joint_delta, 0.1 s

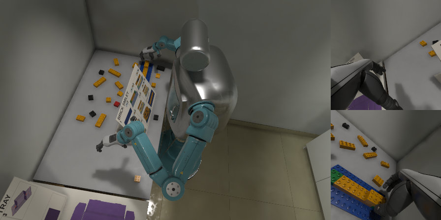R joints -40 23 47 121 45 -56 2, 233 -531 80, 1 1 -100, 91 -41 1, 48, tips 15 13 124, 21 77 125, 4 76 125. L joints 50 52 -42 130 41 -93 55, 463 233 243, 0 0 -100, -100 0 0, 96, tips 15 12 123, 21 -106 124, 4 -106 125. Torso joints 314. Base. Camera 368 666 1232, -16 -53 -83, -99 12 11

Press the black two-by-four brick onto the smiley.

R516459519553422443595504t500499500i500504499m500504500 B500500500
